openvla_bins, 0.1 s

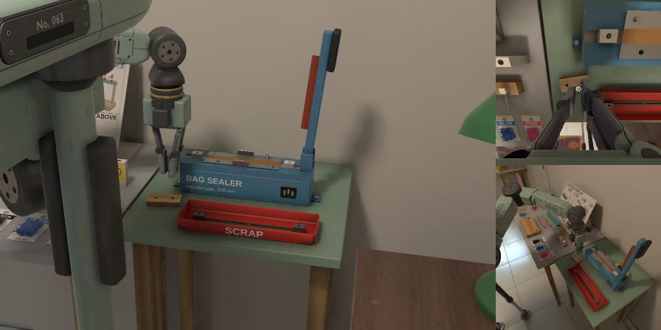R -162 1 1336, -2 91 41, 98 10 -17, 10. Base. Camera 642, 3 -91 -41

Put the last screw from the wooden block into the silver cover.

144 121 132 128 128 128 0 128 128 128
